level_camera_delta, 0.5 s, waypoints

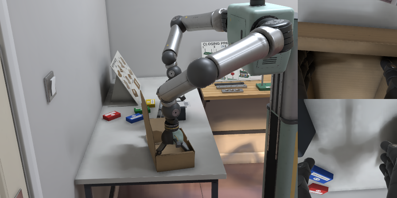R 27 727 1735, -31 95 -3, 3 -2 -100, 120, tips 0 -70 145, 23 66 148, 0 68 147, -23 68 147. L 61 779 1355, 0 100 3, -99 1 -15, 122, tips 0 70 145, 23 -69 147, 0 -69 147, -23 -69 147. Base. Camera 1598, -2 34 94, 100 6 0

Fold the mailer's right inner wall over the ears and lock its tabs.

R492475432474483470466t500514500i500482499m500479500r500479500 L500511500502500501504t500509496i500498500m500497499r500501500 B500500500
